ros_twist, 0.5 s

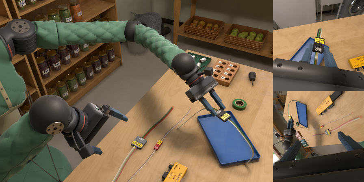R 824 122 313, 12 63 -77, -17 -75 -64, 110. L 948 520 192, 81 -5 -58, -20 -96 -20, 32. Camera 1231 -161 874, -55 53 -64, 73 69 -5

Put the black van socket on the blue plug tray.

right_twist: {linear: {x: 0.000, y: 0.000, z: 0.000}, angular: {x: 0.00, y: 0.00, z: 0.00}}
right_gripper: {position: 0.110}
left_twist: {linear: {x: 0.057, y: 0.093, z: -0.182}, angular: {x: -0.28, y: 0.05, z: -0.01}}
left_gripper: {position: 0.000}
